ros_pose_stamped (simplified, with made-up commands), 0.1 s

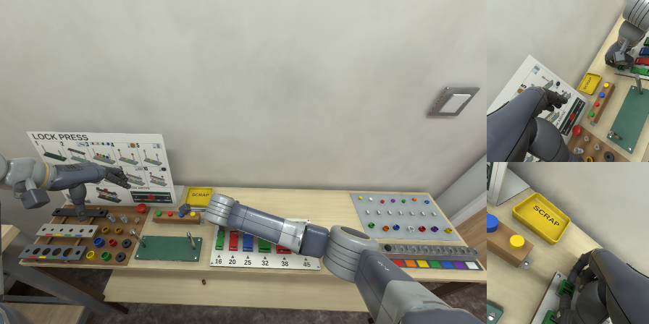R 491 94 816, -11 0 -99, 99 1 -11, 10, tips 18 29 107, 18 64 108, 6 44 64, -10 42 58, -22 42 52. L 408 367 1044, 0 0 -100, -87 50 0, 96, tips 15 12 123, 21 -106 124, 4 -106 125, -13 -107 122, -28 -104 102. Base. Camera 115 6 1481, 71 3 -70, 5 -100 0
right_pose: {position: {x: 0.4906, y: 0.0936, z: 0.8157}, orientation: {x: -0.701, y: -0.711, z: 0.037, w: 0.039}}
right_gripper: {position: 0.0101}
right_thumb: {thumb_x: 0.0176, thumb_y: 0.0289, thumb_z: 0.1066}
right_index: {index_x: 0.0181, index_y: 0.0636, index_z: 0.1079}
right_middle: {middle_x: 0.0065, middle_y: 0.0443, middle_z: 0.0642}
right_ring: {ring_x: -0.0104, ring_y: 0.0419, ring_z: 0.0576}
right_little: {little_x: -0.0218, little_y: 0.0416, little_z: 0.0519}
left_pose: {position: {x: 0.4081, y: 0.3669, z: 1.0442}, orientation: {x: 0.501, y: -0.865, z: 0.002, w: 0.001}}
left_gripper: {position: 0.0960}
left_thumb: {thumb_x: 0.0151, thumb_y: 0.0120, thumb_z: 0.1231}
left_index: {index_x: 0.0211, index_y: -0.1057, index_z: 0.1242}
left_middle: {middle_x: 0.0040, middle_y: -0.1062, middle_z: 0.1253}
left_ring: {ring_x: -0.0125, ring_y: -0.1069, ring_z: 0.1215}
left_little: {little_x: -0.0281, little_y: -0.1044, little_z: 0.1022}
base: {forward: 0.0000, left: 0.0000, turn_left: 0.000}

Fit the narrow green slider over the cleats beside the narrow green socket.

right_pose: {position: {x: 0.4905, y: 0.0939, z: 0.8114}, orientation: {x: -0.701, y: -0.711, z: 0.036, w: 0.038}}
right_gripper: {position: 0.0000}
right_thumb: {thumb_x: 0.0173, thumb_y: 0.0312, thumb_z: 0.1050}
right_index: {index_x: 0.0189, index_y: 0.0586, index_z: 0.1054}
right_middle: {middle_x: 0.0065, middle_y: 0.0443, middle_z: 0.0641}
right_ring: {ring_x: -0.0106, ring_y: 0.0421, ring_z: 0.0575}
right_little: {little_x: -0.0214, little_y: 0.0416, little_z: 0.0517}
left_pose: {position: {x: 0.4081, y: 0.3670, z: 1.0441}, orientation: {x: 0.501, y: -0.865, z: 0.001, w: 0.001}}
base: {forward: 0.0002, left: 0.0000, turn_left: 0.000}
